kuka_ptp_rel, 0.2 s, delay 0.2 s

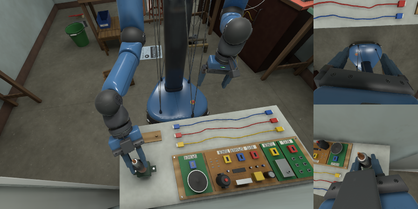R joints 13 16 84 25 -62 -36, 671 -268 148, 67 22 -71, 31 -95 0, 33. L joints -25 -5 120 4 -109 -165, 378 63 146, 7 -11 -99, -20 -98 9, 94. Torso joints 726. Base. Camera 750 -183 637, -52 0 -85, 10 99 -7

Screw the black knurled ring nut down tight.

R: PTP_REL {A1 -5.62, A2 0.42, A3 -0.64, A4 -17.93, A5 -1.00, A6 25.76}
R: GRIP(22.8)
L: PTP_REL {A1 -0.01, A2 -0.04, A3 0.06, A4 0.00, A5 0.00, A6 0.01}
